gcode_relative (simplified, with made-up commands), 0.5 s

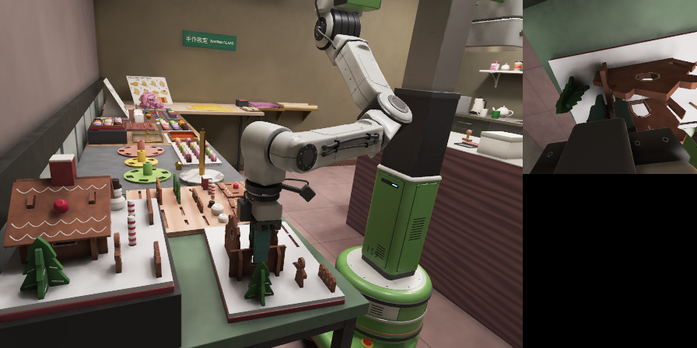R 695 371 54, 0 0 -100, -8 -100 0, 19. Base. Camera 927 888 404, -38 -87 -31, -92 38 7

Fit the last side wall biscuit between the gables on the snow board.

G91 G1 X1.0 Y-2.7 Z41.6 A0.0 B0.0 C-0.5 S20.9
